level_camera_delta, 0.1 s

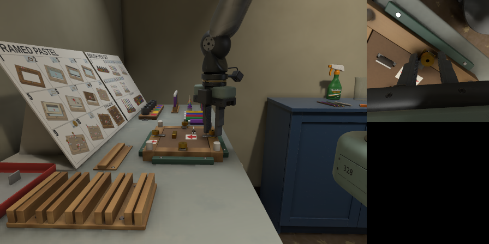R 81 173 627, 0 100 0, 64 0 -76, 30. Base. Camera 219, 0 23 97, 100 0 0

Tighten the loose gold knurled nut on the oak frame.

R500500500500443500500
